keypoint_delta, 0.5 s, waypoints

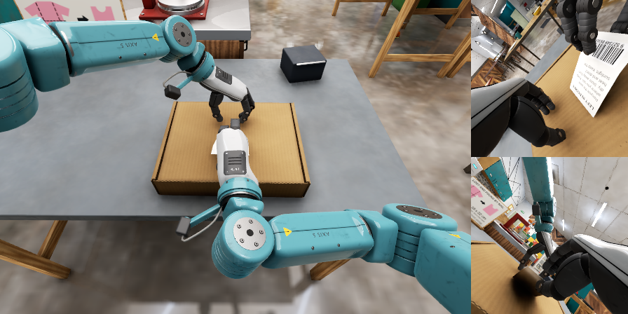R -11 356 309, -1 67 74, -1 -74 67, 22, tips 16 27 124, 21 64 126, 4 64 125. L -10 402 441, 2 100 9, -100 2 -1, 39, tips 14 -18 124, 21 -72 125, 4 -72 125. Base. Head 0 52. Camera 487, 0 79 62, 100 0 0

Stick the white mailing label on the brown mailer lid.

R502498531498497503497503497t499501501i500500500m500500500 L502480499499499501490502500t501497500i500500500m500500500 B500500500
